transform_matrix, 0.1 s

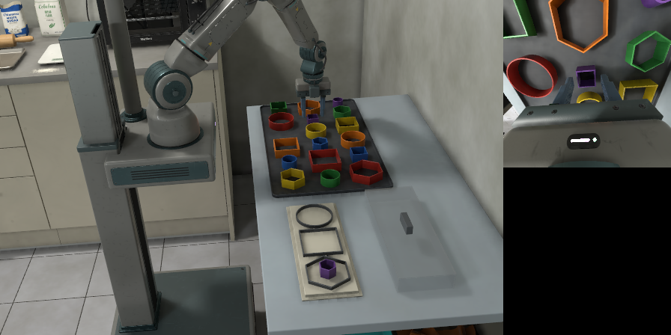R 498 267 45, -1 0 -100, 100 0 -1, 51. Base. Camera 255 -1524 949, 1 85 -52, 100 -5 -6
matrix: 0.003 1.000 -0.006 0.498 1.000 -0.003 -0.003 0.267 -0.003 -0.006 -1.000 0.045; gripper: 0.051
base: 0.000 0.000 0.000

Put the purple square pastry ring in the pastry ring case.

matrix: -0.002 1.000 -0.005 0.497 1.000 0.002 -0.003 0.267 -0.003 -0.005 -1.000 0.027
